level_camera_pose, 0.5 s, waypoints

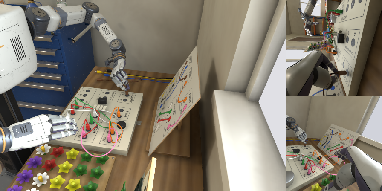R -251 473 449, 23 82 52, 83 -44 34, 96, tips 15 -12 123, 21 106 124, 4 106 125, -13 107 122, -28 104 102. L -69 590 854, 57 68 -46, 49 17 86, 0, tips 14 -39 122, 16 -55 124, 7 -44 67, -9 -40 59, -21 -40 54. Base. Camera 661, 1 60 80, 100 -2 0
R437618362523582552583456534096t500500500i500500500m500500500r500500500l500500500 L483647464557568454549517586000t500500500i500500500m500500500r500500500l500500500 B500500500

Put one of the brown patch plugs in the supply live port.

L483651465557568454549517586000t503486495i503515494m500499496r499499498l500499498
